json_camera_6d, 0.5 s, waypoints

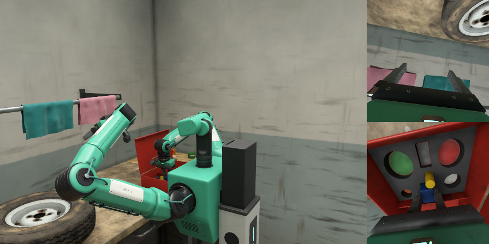R -90 326 1672, 13 93 34, -85 -8 53, 29. L -388 56 1281, -72 42 55, -53 16 -83, 110. Base. Camera 656, -2 -98 -17
{"right": {"position": [-0.090, 0.326, 1.672], "rotation": [-0.518, 0.359, -0.776, -0.845, -0.075, 0.529], "gripper": 0.029}, "left": {"position": [-0.388, 0.056, 1.281], "rotation": [0.440, 0.892, -0.106, -0.531, 0.163, -0.831], "gripper": 0.110}, "base": [0.000, 0.000, 0.000]}

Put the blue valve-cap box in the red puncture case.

{"right": {"position": [-0.090, 0.327, 1.672], "rotation": [-0.517, 0.361, -0.776, -0.845, -0.075, 0.529], "gripper": 0.039}, "left": {"position": [-0.388, 0.056, 1.281], "rotation": [0.439, 0.892, -0.105, -0.531, 0.163, -0.831], "gripper": 0.110}, "base": [0.000, 0.000, 0.000]}
